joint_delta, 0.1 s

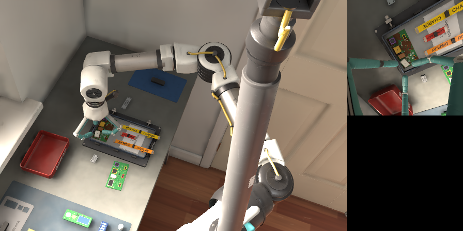R joints 112 22 -106 81 -79 79 81, 616 -9 801, 2 1 -100, -91 41 -1, 38, tips 0 -26 168, 22 12 168, -22 13 168. Torso joints 206. Camera -29 344 2037, 37 -42 -83, -62 -77 11

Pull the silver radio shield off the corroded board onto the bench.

R501530506548470458489491t500506500i495497500m504497500
